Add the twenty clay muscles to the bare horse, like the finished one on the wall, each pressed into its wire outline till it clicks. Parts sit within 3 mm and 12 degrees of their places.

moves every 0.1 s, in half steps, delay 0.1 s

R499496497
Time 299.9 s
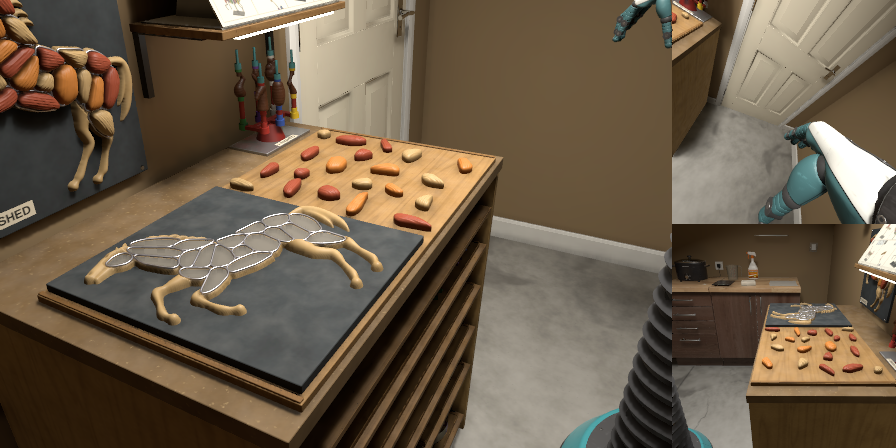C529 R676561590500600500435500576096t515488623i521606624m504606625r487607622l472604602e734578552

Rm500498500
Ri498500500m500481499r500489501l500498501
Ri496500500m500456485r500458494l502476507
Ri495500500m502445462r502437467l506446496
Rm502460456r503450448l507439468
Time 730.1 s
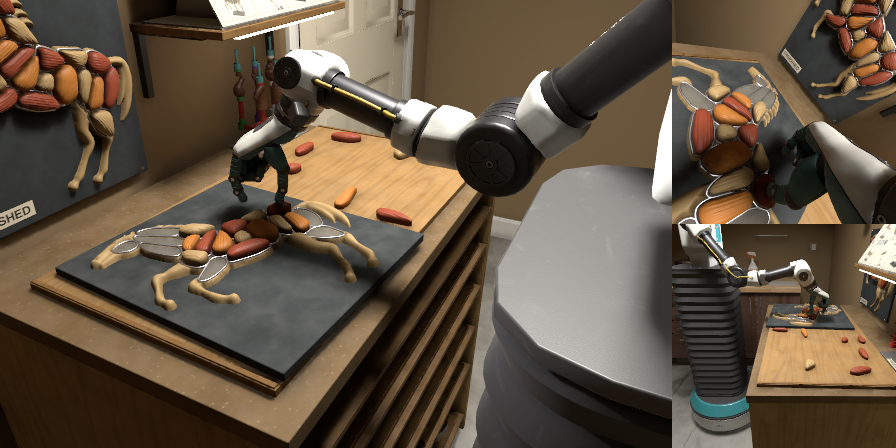C529 R464598462500600501401500511029t516516624i515577625m507543574r490540566l479540560e546557407

R503530497
R504520495t499502500
R504502495
hold
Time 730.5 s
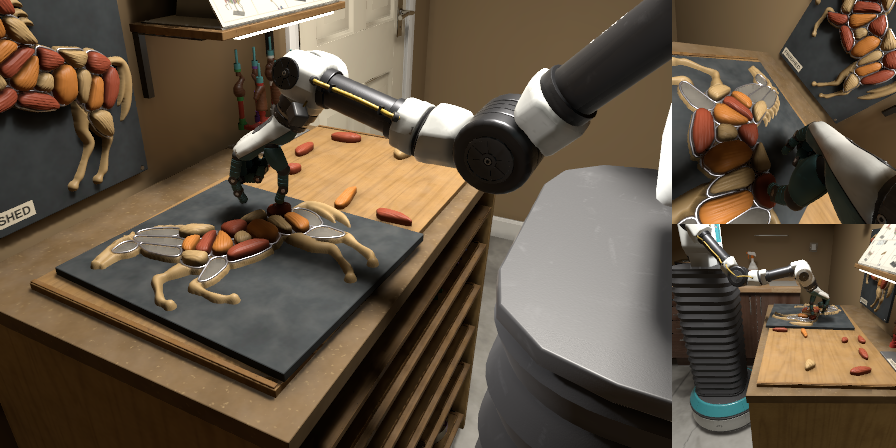C529 R464599462501600500401501511029t515516624i515577625m507543574r490540566l479540560e545556408

R501520498
R501530496
Rt499503500
R507532494
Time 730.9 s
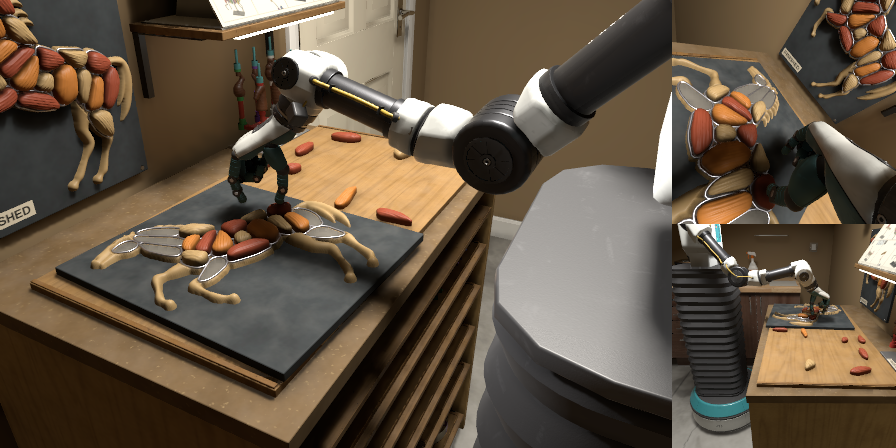C529 R464598462501600501401500511030t515515624i515577625m507543574r490540566l479540560e545557408

Rt500503501
R503524497t500503501
R503510497
R503498497
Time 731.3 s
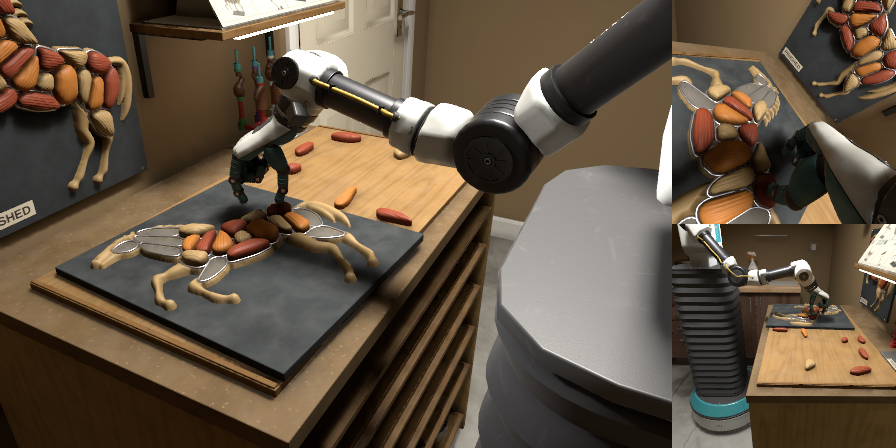C529 R464598462501600500401501511029t515516624i515577625m507543574r490540566l479540560e545556408

R501488496
R508484495
R522484493t500499500
R535492492501498503500
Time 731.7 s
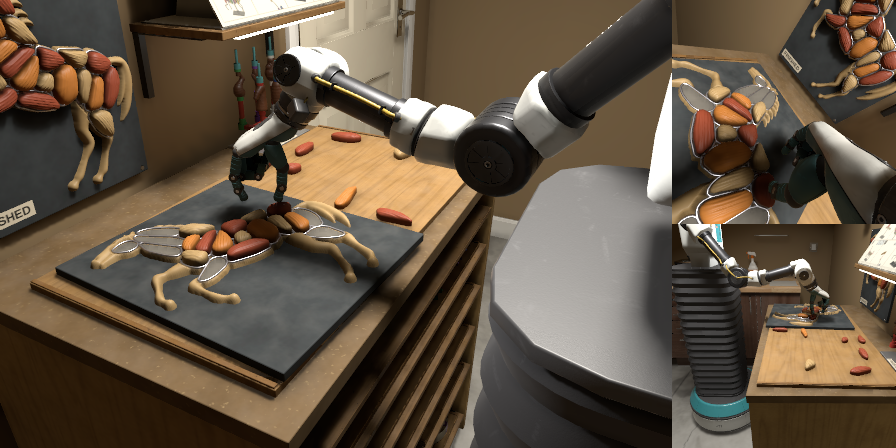C529 R465597462501600500401501511026t515519625i515577625m507543574r490540566l479540560e546557408

R537500493
R530512494500498500500
R517522496
R505526498
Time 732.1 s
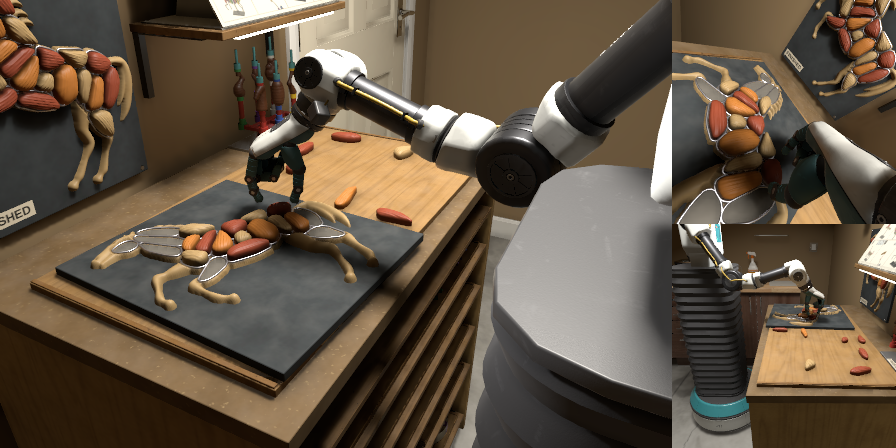C529 R471598461500600500400500509028t515517625i515577625m507543574r490540566l479540560e553561408

R501524496
R501512496
R501504496
hold
